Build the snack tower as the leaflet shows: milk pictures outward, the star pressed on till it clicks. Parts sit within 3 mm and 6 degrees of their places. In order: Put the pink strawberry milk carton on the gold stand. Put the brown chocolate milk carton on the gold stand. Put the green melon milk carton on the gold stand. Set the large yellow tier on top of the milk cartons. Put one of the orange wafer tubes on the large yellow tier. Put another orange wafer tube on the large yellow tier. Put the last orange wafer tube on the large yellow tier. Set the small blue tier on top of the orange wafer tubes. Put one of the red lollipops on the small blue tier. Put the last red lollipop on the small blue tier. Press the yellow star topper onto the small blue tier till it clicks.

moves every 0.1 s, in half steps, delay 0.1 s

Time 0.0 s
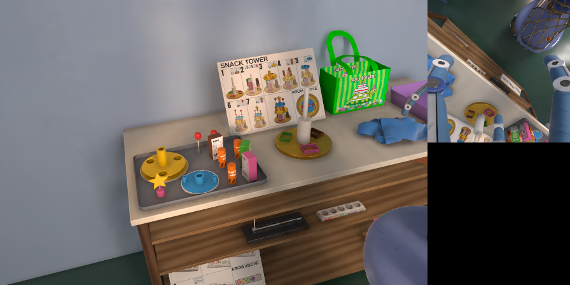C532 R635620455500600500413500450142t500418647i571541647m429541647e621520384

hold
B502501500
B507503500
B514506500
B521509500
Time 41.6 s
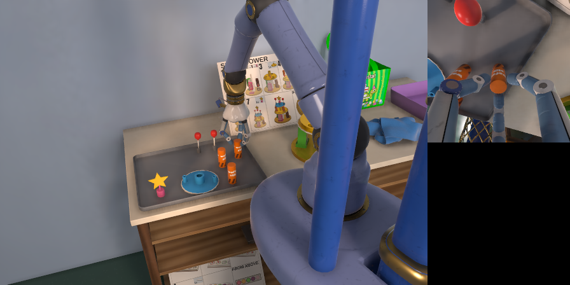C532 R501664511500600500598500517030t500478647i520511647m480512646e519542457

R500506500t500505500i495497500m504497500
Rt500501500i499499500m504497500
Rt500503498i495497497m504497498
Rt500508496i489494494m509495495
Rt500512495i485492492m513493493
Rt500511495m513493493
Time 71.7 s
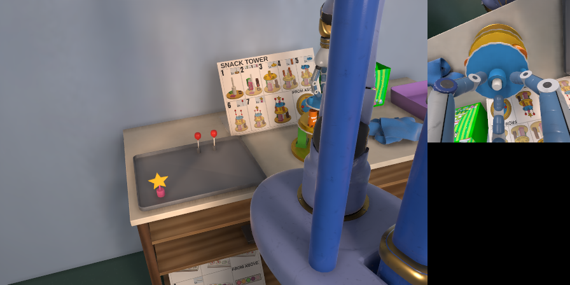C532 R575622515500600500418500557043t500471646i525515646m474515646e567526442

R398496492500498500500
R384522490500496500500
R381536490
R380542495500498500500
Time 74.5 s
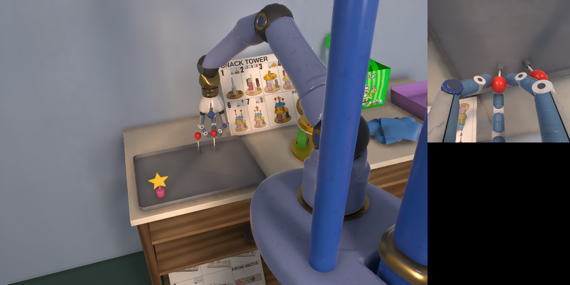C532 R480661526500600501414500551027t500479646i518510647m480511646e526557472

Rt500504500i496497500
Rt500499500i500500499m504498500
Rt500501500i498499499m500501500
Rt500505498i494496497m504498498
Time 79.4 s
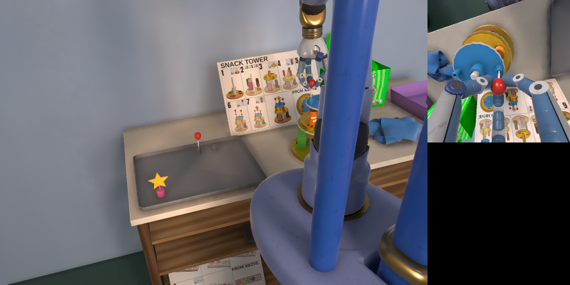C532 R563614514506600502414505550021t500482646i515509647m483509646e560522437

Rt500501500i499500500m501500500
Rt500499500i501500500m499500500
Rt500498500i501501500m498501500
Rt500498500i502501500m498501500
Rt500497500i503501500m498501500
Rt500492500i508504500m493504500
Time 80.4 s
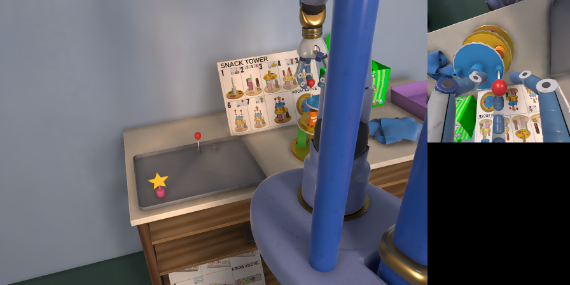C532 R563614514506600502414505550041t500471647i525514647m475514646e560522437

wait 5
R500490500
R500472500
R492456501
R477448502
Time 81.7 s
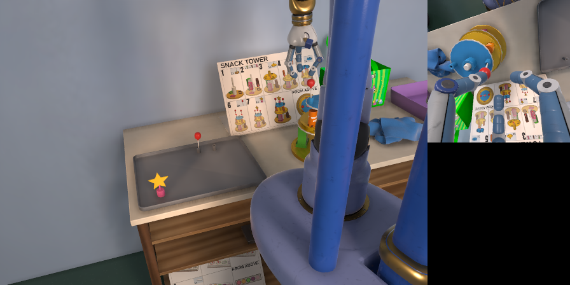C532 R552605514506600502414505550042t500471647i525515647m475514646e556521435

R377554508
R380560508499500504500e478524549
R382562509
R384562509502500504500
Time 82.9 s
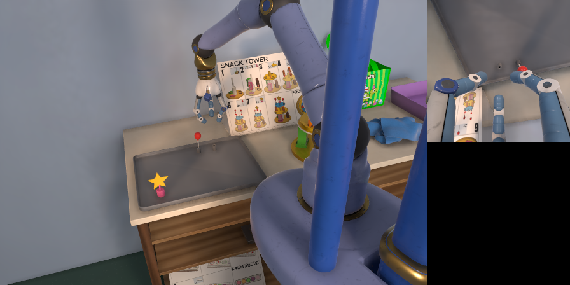C532 R476645520502600500414502550042t500471647i525515647m475514646e526548467

R454530509
R482512506
hold
hold
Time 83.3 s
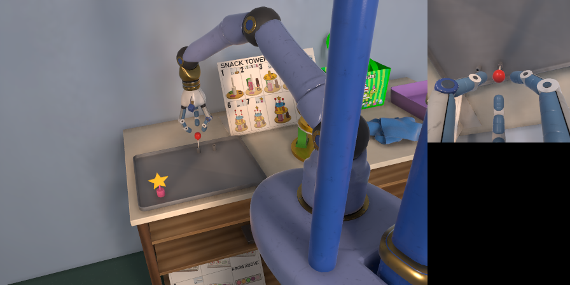C532 R465652522501600500414501550042t500471647i525515647m475514646e518558470

hold
R500518503502500501500t500505500i495497499m504498500
R500536503
R500540503t500505500i495497500m504498500
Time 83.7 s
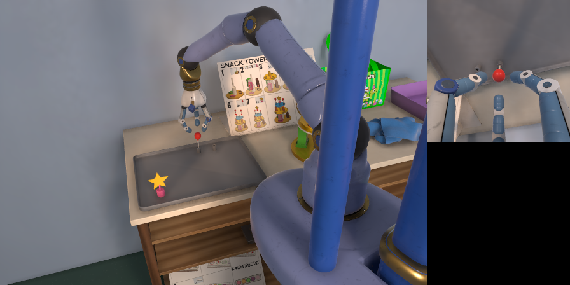C532 R465654522500600501414500550040t500472647i525514647m476514646e518558470

R500532500t500505500i496498500m504498500
R500520500t500505500i496498500m504498500
R500512500t500505500i495497500m504498500
Rt500505500m504497500
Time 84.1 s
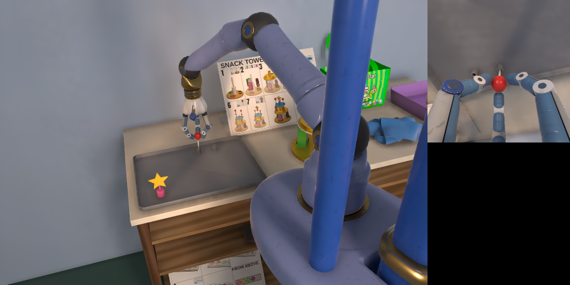C532 R465661522500600501414500550027t500479647i519511647m481511646e517561471

Rt500505500i496497500m504497500
Rt500502499i497498499m502498499
Rt500505497i492495496m507496496
Rt500509495i488493493m512493493
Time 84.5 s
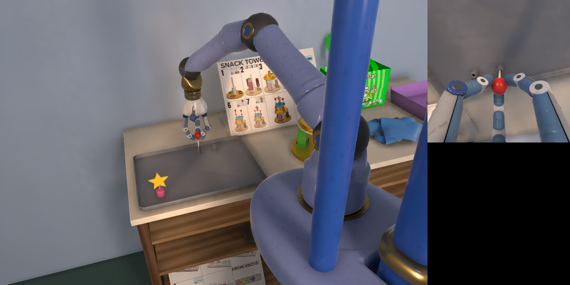C532 R465661523500600501414500550022t500482647i516509647m483510647e517561471

Rt500510495i488493493
hold
R500498500
R500486500
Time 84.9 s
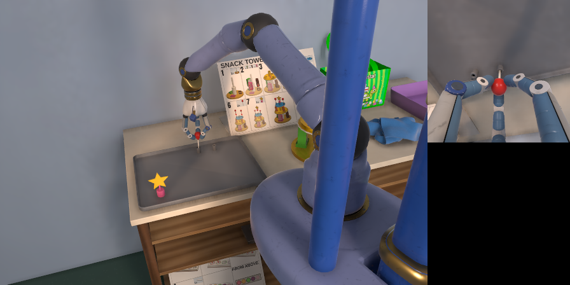C532 R465661523500600501414500550020t500483646i515509646m484509646e517561471

R503468500
R507438504
R518410510
R541400523
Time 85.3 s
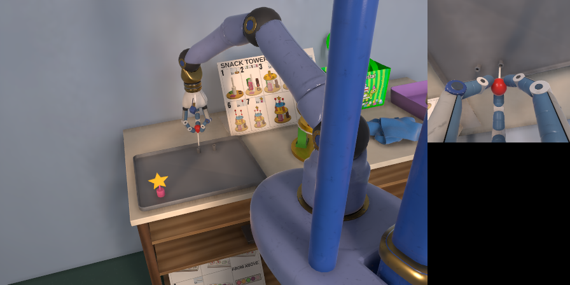C532 R466652523500600501414499550020t500483646i515509646m484509646e518558470

R565402538e549466497
R585416551
R597430559
R601442562
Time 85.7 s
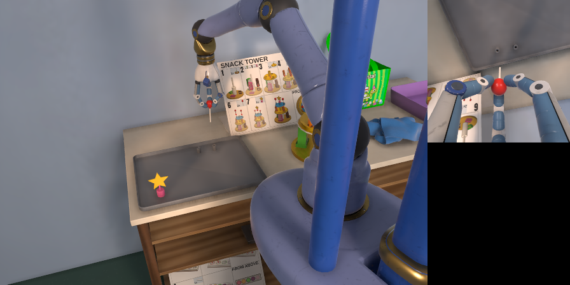C532 R481632532500600501414499550020t500483646i515509646m484509646e528550469

R604452562498500499500
R610458559
R613460554498500499500
R618460542
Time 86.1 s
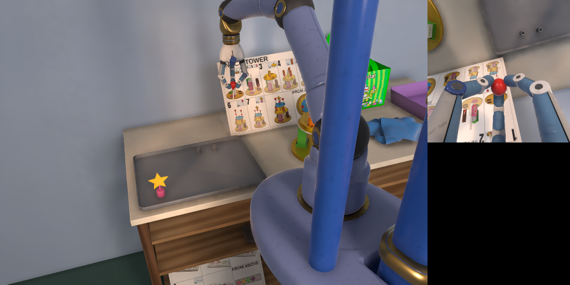C532 R503622545500600500413500550020t500483646i515509646m484509646e537550471

R622462528
R625464509
R624466493
R624470475498500499500
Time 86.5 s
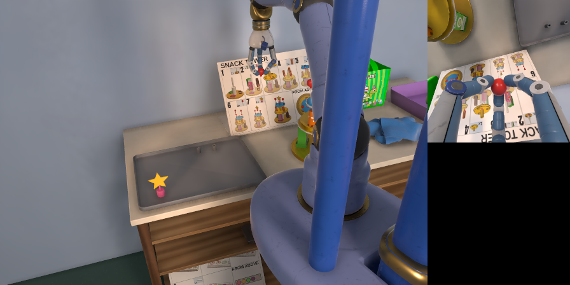C532 R530614549500600500414500550020t500483646i515509646m483510646e549548471

R621472460
R617474446
R612478436e555452436
R610480430
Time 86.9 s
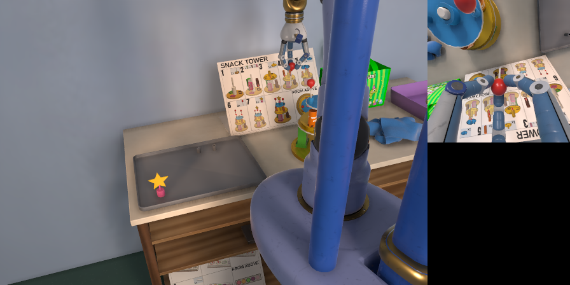C532 R556608540500600500413500550020t500483646i515509646m483510646e561538462

R608482425
R605486426
R602490429
R583496444
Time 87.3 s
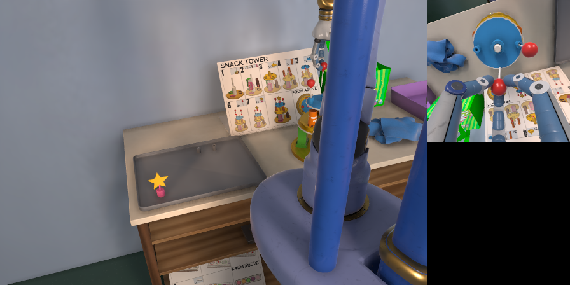C532 R579605525500600500413500550020t500483646i515509646m483510646e570529446

R557504459
R529506480
R511502493
R500500500497500497500
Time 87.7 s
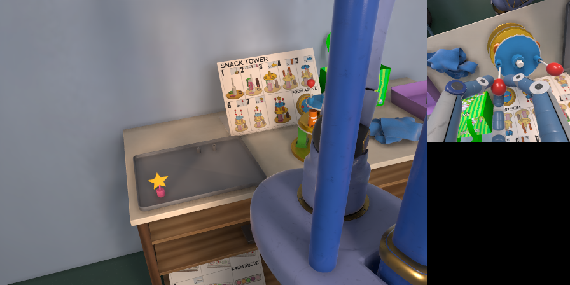C532 R589606517500600500413500550020t500483646i515509646m483510646e572526440

hold
hold
R501506496504500501500i489494494m512494494
R502512491507500501500
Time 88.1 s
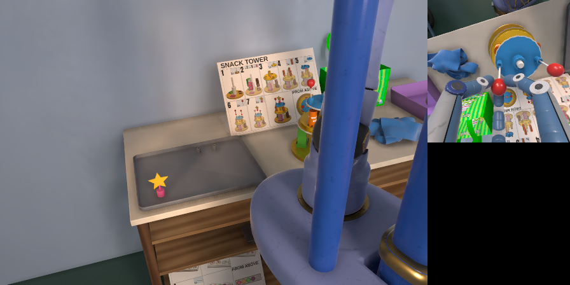C532 R589606517501600499413502550020t500483646i515509646m483510646e572526440

R502512491
R500514497
R500518500
R500520500
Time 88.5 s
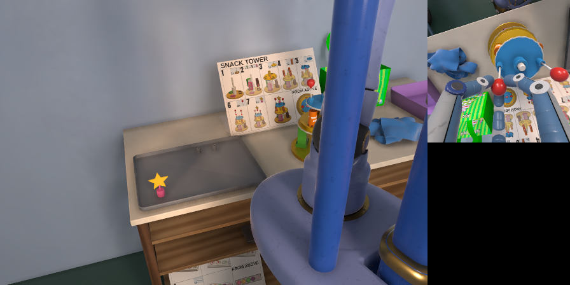C532 R589609516501600502413500550020t500483646i515509646m484510646e572525438

R502522501
R502524501
R500516500
hold
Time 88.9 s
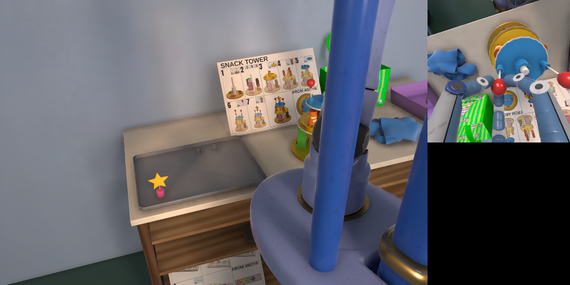C532 R590614516501600501413500550020t500483646i515509646m484510646e573526440

hold
Rt500506497i491496496m509495495
Rt500502499i497499499m503498499
Rt500499500i501500500m499500500
Rt500499500i501500500m499501500
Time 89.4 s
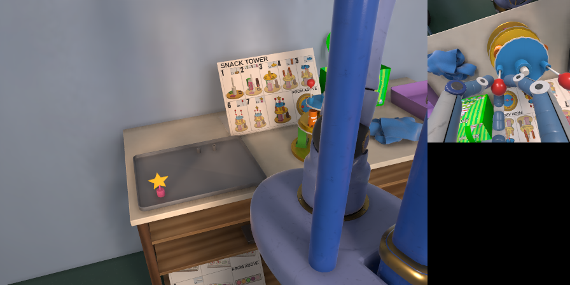C532 R590614516501600502413500550020t500483646i515509646m483510646e573526440

Rt500498500i502501500m499501500
Rt500498500i502501500m498501500
Rt500494500i505503500m495503500
Rt500489500i509506500m491505500
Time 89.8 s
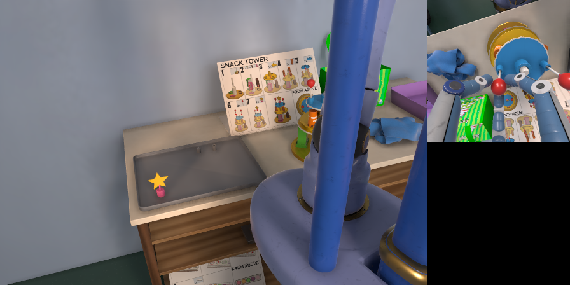C532 R590614516501600502413500550025t500480646i518510646m481511646e573526440

Rt500484500i513508500m487508500
Ri511507500m490505500
Rm494503500
hold
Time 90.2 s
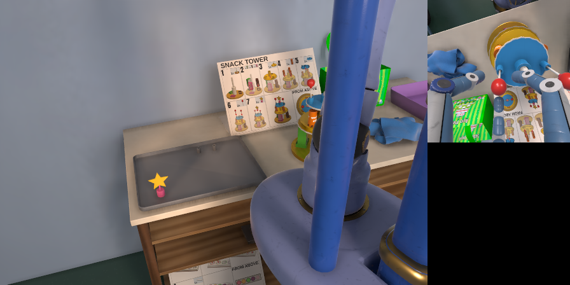C532 R590614516501600502413500550053t500465646i529517646m470518647e573526440

hold
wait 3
R501494498
R498474499
R493452499
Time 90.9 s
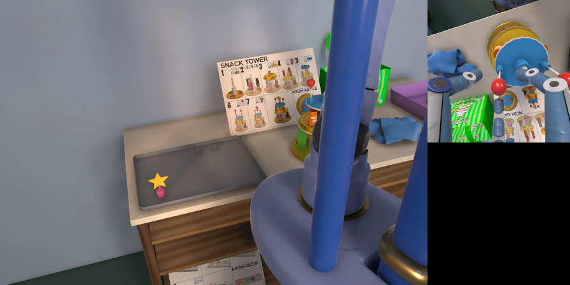C532 R590614516501600502413500550058t500463646i532519646m468518647e573526439

R468448495
R439460489
R406484482500496500500
R383506479499494502500
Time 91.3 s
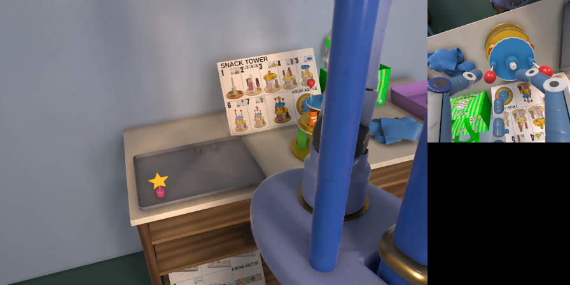C532 R583604515501600502413500550058t500463646i532519646m468518647e568523436

R373522478499494502500
R373532478499494502500
R376536478499494502500
R377538477499494502500
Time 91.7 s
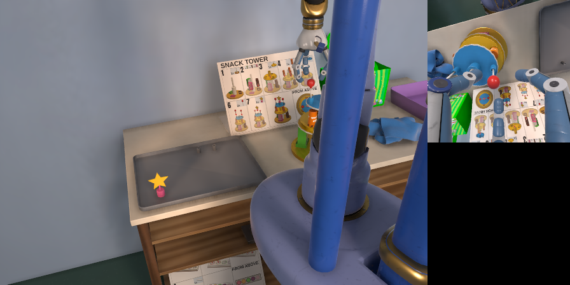C532 R557608511501600502411500546058t500463646i532519646m468518647e560520432

R378540472500494500500e481502510
R378540469500492500500
R380540466500492503500
R380540464500494503500
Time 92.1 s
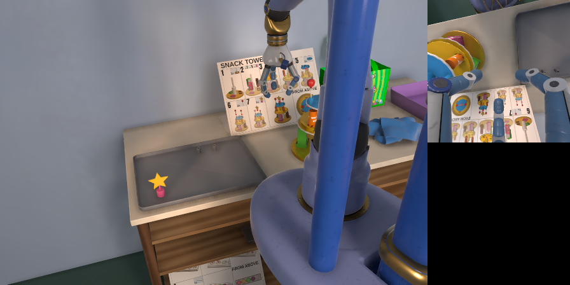C532 R530617505502600502409501542058t500463646i532519646m468518647e555521434

R380538461499494502500
R381540456499492502500
R385540455499492502500
R384538452500494503500
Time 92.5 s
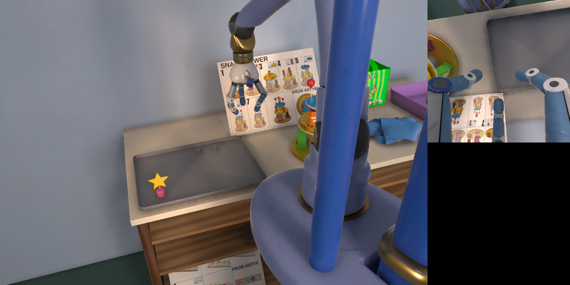C532 R504625496501600501407501537058t500463646i532519646m468518647e548523440

R384538449500494503500
R387540446499494502500
R388540444499492502500
R388540444500492503500
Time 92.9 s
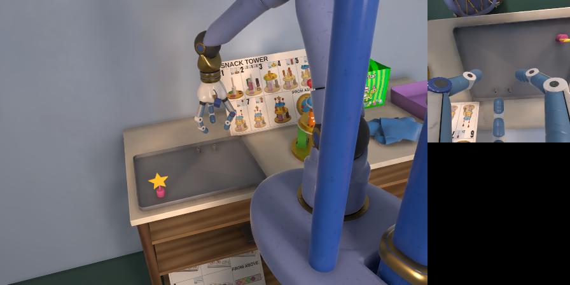C532 R480634485501600501406501533058t500463646i532519646m468518647e536528446

R386540443502494501500e430538523
R389540443502494501500
R391542444500494503500
R397542446500496503500
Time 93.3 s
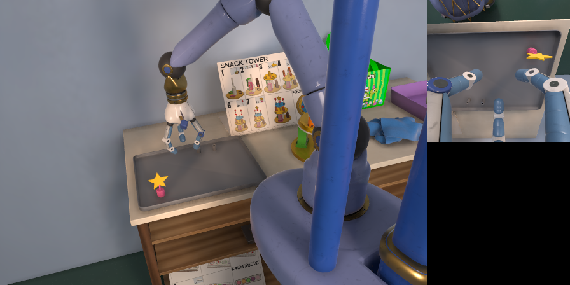C532 R455643473501600501404501528058t500463646i532519646m468518647e520536451

R418540458
R443532471
R472518487
hold
